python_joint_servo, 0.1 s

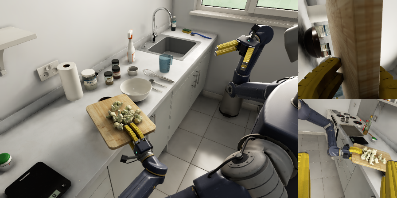R joints 46 33 26 139 -96 118 -37, 331 -226 1324, 16 96 -24, 98 -13 14, 110. L joints 47 51 -92 127 -38 -84 40, 562 177 1036, 94 -24 24, -23 4 97, 15. Camera 47 580 1700, 55 -58 -61, -73 -69 0
right.servo_j([0.795, 0.570, 0.454, 2.428, -1.683, 2.052, -0.651])
right.gripper.move(0.110)
left.servo_j([0.829, 0.885, -1.613, 2.219, -0.661, -1.464, 0.695])
left.gripper.move(0.015)

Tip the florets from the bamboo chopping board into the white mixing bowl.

right.servo_j([0.795, 0.570, 0.455, 2.429, -1.682, 2.052, -0.650])
left.servo_j([0.890, 0.866, -1.634, 2.202, -0.701, -1.349, 0.694])
left.gripper.move(0.000)
